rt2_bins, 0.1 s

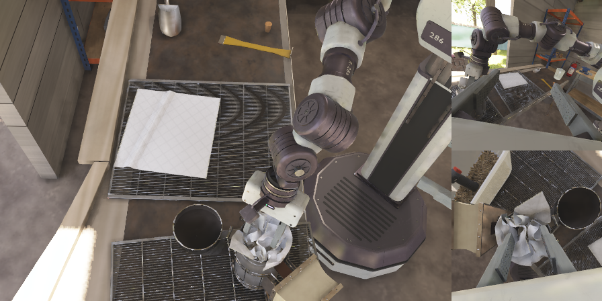R 734 -31 217, 30 8 -95, 26 -96 0, 49. L 488 138 418, 5 -99 -11, -100 -5 -4, 104. Camera 1034 143 1056, -39 -37 -84, -71 70 3

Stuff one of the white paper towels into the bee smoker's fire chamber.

0 128 128 126 128 127 128 159 128 128 128 128 128 128 0
